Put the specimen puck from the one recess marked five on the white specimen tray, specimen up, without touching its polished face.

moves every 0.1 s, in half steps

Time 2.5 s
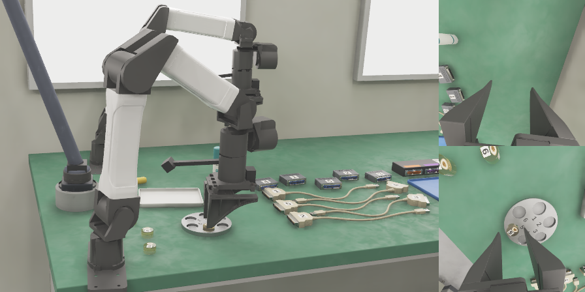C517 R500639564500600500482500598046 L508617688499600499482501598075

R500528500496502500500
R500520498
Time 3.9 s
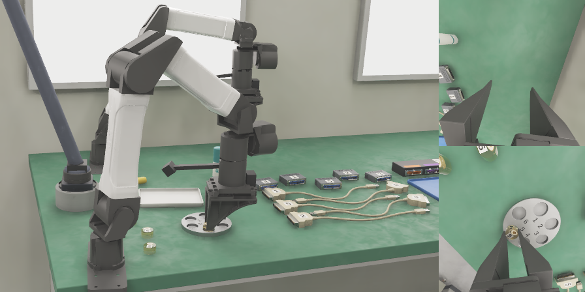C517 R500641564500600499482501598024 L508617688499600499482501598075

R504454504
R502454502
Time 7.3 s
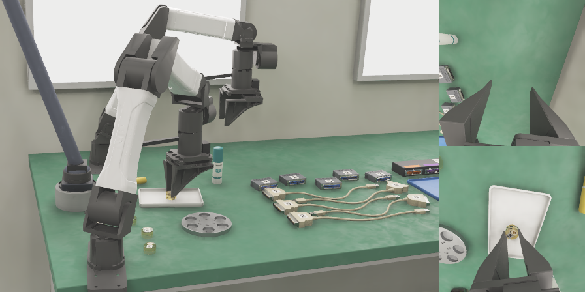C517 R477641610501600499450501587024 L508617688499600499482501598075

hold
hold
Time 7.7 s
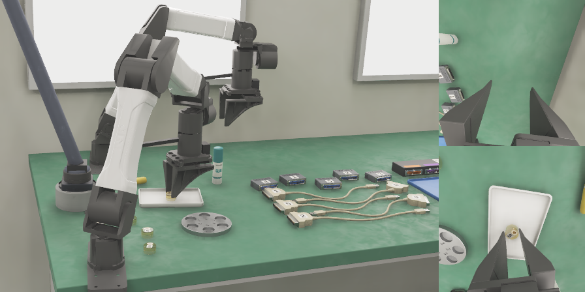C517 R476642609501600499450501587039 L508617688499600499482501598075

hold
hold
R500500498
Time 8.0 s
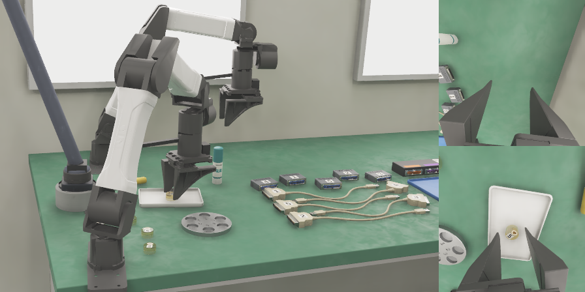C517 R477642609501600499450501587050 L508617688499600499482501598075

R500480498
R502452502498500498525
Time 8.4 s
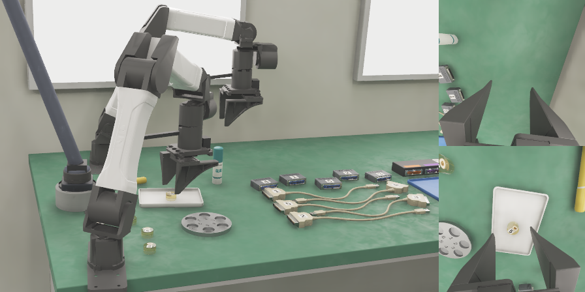C517 R476635609500600496450503587075 L508617688499600499482501598075

R500402504
R500416504
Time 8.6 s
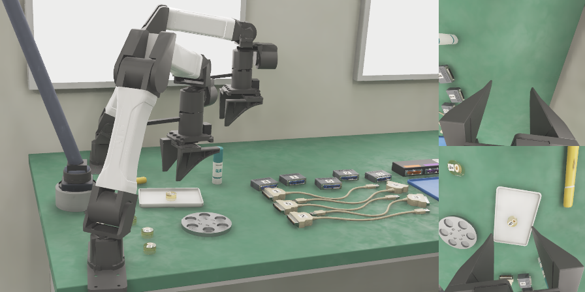C517 R477629609500600496450503587075 L508617688499600499482501598075

R500430502
R500450500
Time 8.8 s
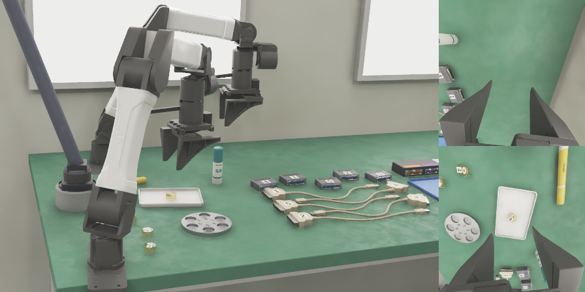C517 R477621609500600497450503587075 L508617688499600499482501598075

R498468500
hold
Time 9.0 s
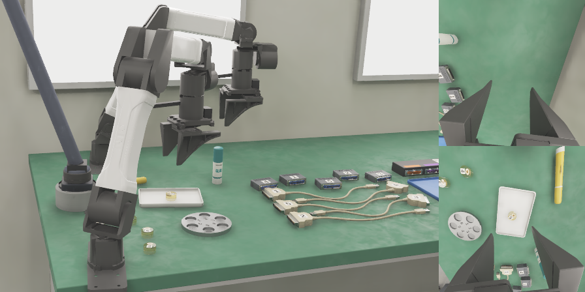C517 R477619609500600497450503587075 L508617688499600499482501598075

hold
hold
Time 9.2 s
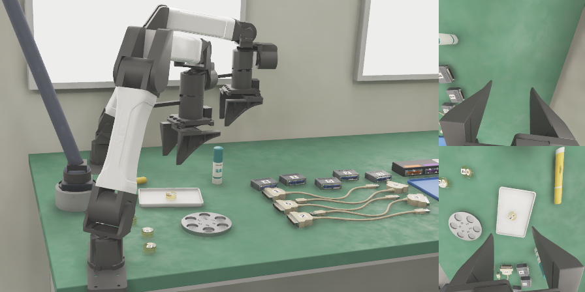C517 R477619609500600497450503587075 L508617688499600499482501598075

hold
hold
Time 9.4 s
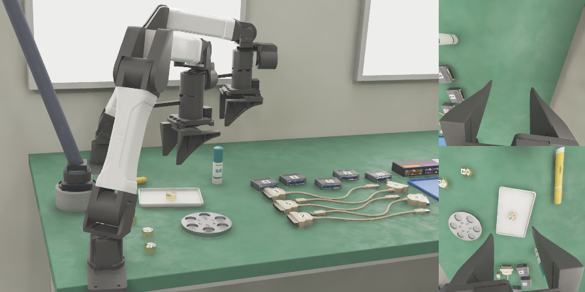C517 R477619609500600497450503587075 L508617688499600499482501598075

hold
hold
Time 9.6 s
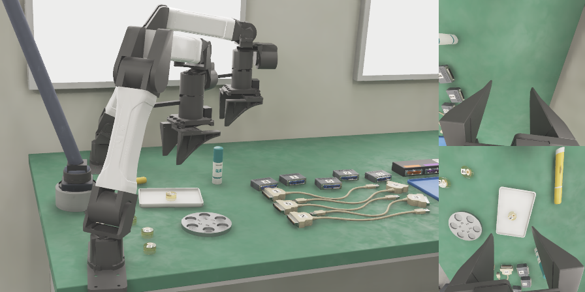C517 R477619609500600497450503587075 L508617688499600499482501598075

hold
hold
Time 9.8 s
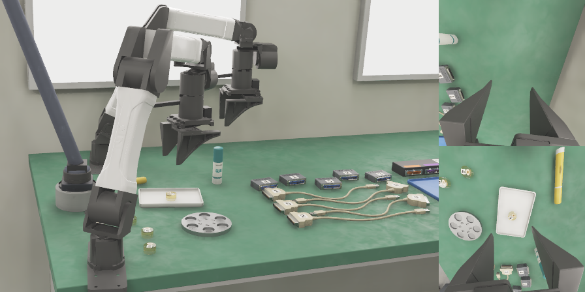C517 R477619609500600497450503587075 L508617688499600499482501598075

done
